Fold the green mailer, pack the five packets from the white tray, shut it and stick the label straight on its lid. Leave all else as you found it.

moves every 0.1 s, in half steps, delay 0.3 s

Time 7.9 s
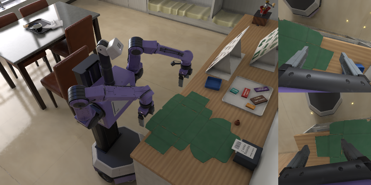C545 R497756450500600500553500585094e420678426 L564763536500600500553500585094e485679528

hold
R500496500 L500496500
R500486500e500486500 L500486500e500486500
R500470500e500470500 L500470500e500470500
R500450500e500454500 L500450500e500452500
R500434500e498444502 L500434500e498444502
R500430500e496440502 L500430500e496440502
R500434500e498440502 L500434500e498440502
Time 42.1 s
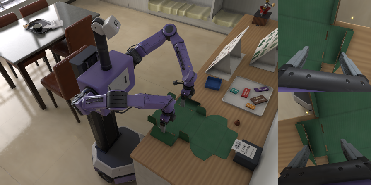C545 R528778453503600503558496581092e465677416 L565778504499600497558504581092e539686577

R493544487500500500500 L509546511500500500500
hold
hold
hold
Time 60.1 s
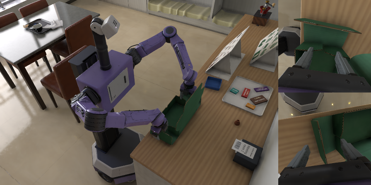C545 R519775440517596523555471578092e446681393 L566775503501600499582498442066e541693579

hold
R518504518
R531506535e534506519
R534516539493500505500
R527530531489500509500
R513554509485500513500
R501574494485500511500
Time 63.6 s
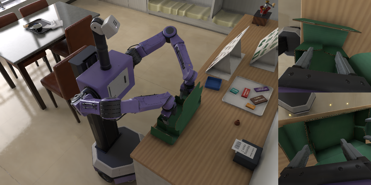C545 R534764461518596524555470578092e460679407 L566775503501600499582499442067e541693579

R444534414e433516443
R465576444e473530463
R484602474e510536483
R497604492e527536492
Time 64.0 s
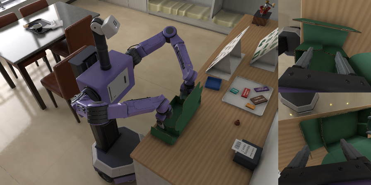C545 R525758447518595524555470578092e446676397 L566775503501600499582499442067e541693579

R502576498e522526496
hold
hold
hold
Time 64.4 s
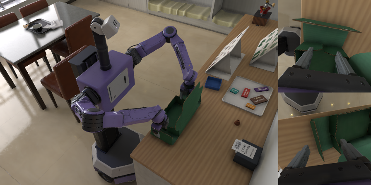C545 R520769440517595524555470578092e444681392 L566775503501600499582499442067e541693579

hold
hold
R520504518
R533506533498498502500
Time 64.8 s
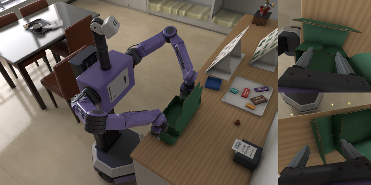C545 R520775440517596524555470578092e446683392 L566775503501600499582499442067e541693579

R536516540493498505500
R529530531487498509500
R513556511485498513500e553510537
R501578492485500511500e546522526
R497582490494500503500e529534507
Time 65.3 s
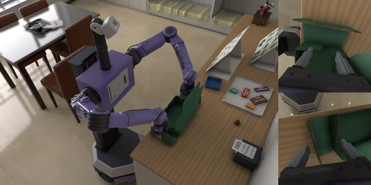C545 R523775444517596523555471579092e450683395 L566775503501600499582499442067e541693579

R502570498504500496500
R509542507513500491500
R513520513515500491500
R515502513511500495500
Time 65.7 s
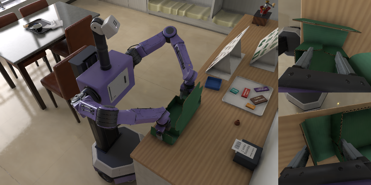C545 R524784445511598516556480581092e458685400 L566775503501600499582499442067e541693579

R517478516
R520456522
R525446530
R531446537
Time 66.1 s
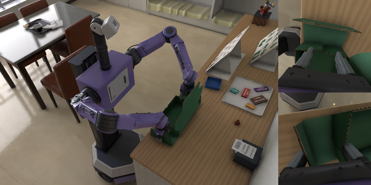C545 R524789445516596522554473579094e457689397 L566775503501600500582499442066e541693579

R534450543e509486515
R534458543
R534460543
R536468544
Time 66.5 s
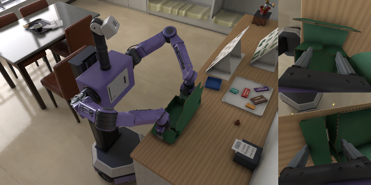C545 R526781448516596523554472579093e456685399 L566775503501600500582499442068e541693579

R536474546
R536484548
R534490543
R527496533
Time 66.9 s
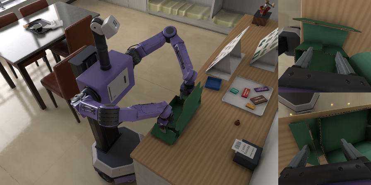C545 R530775454517596523554471579092e459684402 L566775503501600499582499442068e541693579

hold
hold
hold
hold
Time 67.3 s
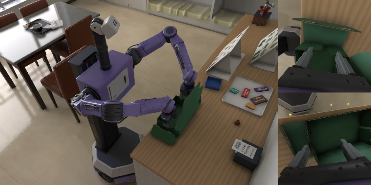C545 R535773461517596524554471579092e463683407 L566775503501600499582499442067e541693579

hold
R506478499e493496493
R503452494e481486490
R485436470e458476472
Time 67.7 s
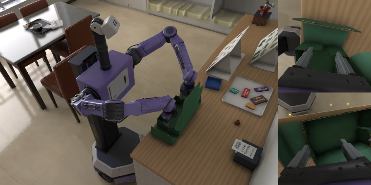C545 R535772462517596524554471579092e464683408 L566775503501600499582499442067e541693579

R463438442e434472454
R442452410e412476433
R430470391e399488424
R432508395
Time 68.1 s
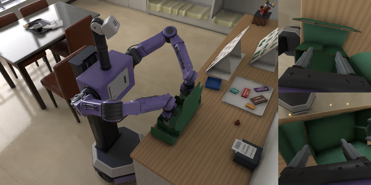C545 R535767461518596524554470579092e461682406 L566775503501600499582499442067e541693579

R444546412
R465578444
R485592472e504536480
R497574490
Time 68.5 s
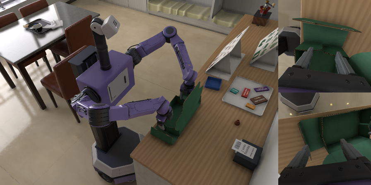C545 R525761447518595524554470579092e448679396 L566775503501600499582499442067e541693579

R500548498
hold
hold
R504504500
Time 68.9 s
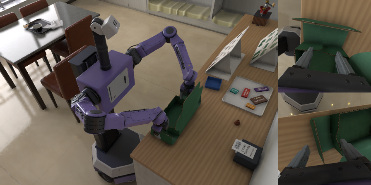C545 R521772440517596524554470579092e445683392 L566775503501600499582499442067e541693579

hold
R508502503
R518502520
R531506535500500502500
R532516539493500505500
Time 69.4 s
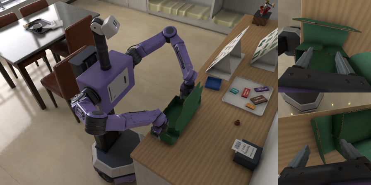C545 R520775440517596524554471579092e446684391 L566775503501600499582499442067e541693579

R527530531487500509500
R511556511483500512500e553508537
R501578494485500511500
R497584490496500504500
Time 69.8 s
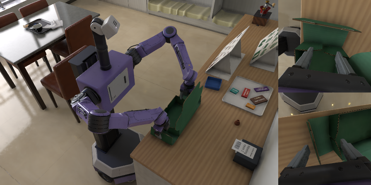C545 R523775444517596523554471579092e450684394 L566775503501600499582499442067e541693579

R502572496506500497500
R509542507513500491500
R513514513515500489500
R513488515
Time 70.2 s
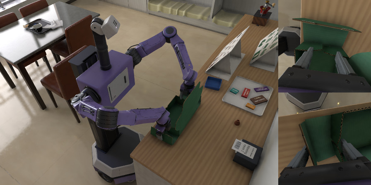C545 R524784445511598516555480581092e457686399 L566775503501600499582499442067e541693579

R515468515
R516456520
R522448526e495482506
R527446533
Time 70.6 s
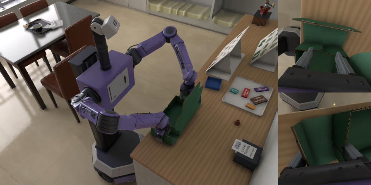C545 R524789446516596522554473579093e457690397 L566775503501600499582499442067e541693579

R532448539
R536454546
R538462550504500498500
R540470550
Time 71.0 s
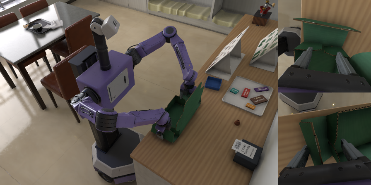C545 R526782448516596522554473579094e456687397 L566775503501600500582499442072e541693579

R538476550
R540484550
R536490546
R529496535
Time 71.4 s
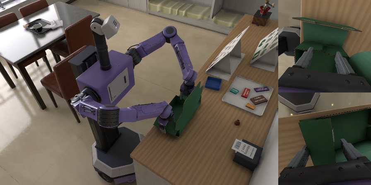C545 R530775454516596523554472579092e459684401 L566775503501600499582499442066e541693579

hold
hold
hold
hold
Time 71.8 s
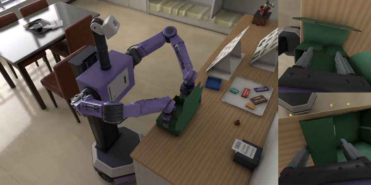C545 R535773461517596524554471579092e463684407 L566775503501600499582499442066e541693579

R499510494e495508487
R495518486498500498476
R500528480492500495500
R510536479483502488475
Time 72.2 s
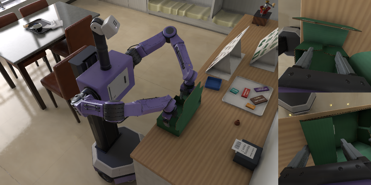C545 R536772462517596524554471579092e464684407 L566775503501600499582499442066e541693579

R518542484473502483500
R520546484466502481493
R512542483462504480500
R508540483460504480488e523452599
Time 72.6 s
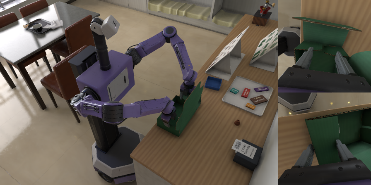C545 R535775459519596521554472580066e463684407 L566775503501600499582499442066e541693579

R504532480456508482500e521452615
R504530482455508484487
R506528480455510484500e521478615
R510530483461508484496e523498593
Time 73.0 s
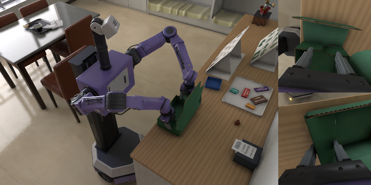C545 R536781457529596502553482583049e466677418 L566775503501600499582499442066e541693579

R508528483473508487500e519508552
R501522484485504493489e512512517
R498518482e507512491
R498518484498502500490e504514480
